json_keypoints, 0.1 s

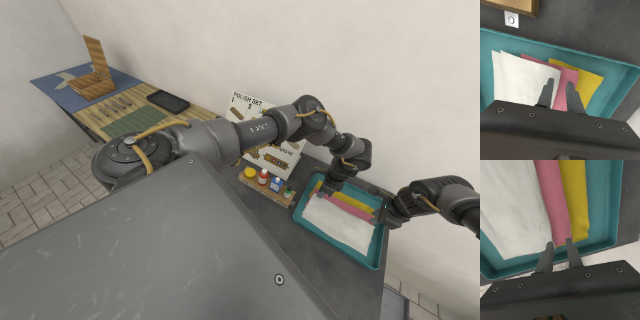R 663 -97 60, 13 4 -99, 95 28 14, 24. L 602 100 42, 0 0 -100, 96 28 0, 24. Base. Camera 98 61 708, 39 49 -78, 79 -62 0
{"right": {"points": [646.9, -101.8, 178.9, 641.9, -103.2, 57.0, 683.5, -91.0, 63.0]}, "left": {"points": [602.3, 100.8, 161.6, 623.2, 106.6, 41.5, 580.8, 94.3, 41.7]}, "base": [0.0, 0.0, 0.000]}

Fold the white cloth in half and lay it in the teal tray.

{"right": {"points": [638.8, -115.3, 221.6, 629.0, -117.9, 99.1, 680.3, -103.8, 106.5]}, "left": {"points": [608.9, 102.9, 186.4, 630.2, 108.9, 66.4, 587.8, 96.6, 66.4]}}
